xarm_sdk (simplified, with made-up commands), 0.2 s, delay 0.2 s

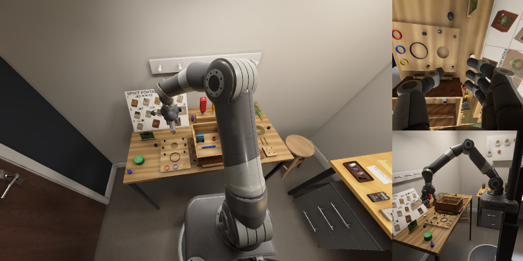R 609 242 169, 8 -1 -100, 99 9 8, 50, tips 0 -44 177, 30 29 178, 0 30 179, -30 30 178. Base. Head -5 50. Camera 16 150 822, 63 -6 -77, -9 -100 0
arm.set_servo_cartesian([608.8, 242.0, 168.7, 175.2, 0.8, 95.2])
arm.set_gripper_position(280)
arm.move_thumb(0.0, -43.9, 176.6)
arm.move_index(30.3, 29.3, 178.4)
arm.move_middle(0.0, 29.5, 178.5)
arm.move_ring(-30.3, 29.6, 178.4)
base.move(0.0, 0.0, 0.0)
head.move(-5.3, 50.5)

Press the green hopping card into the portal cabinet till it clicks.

arm.set_servo_cartesian([614.9, 282.2, 164.6, 175.1, 0.7, 95.2])
arm.set_gripper_position(138)
arm.move_thumb(0.0, -20.7, 171.7)
arm.move_index(30.3, 18.1, 175.4)
arm.move_middle(0.0, 18.3, 175.5)
arm.move_ring(-30.3, 18.2, 175.4)
head.move(-5.4, 50.5)
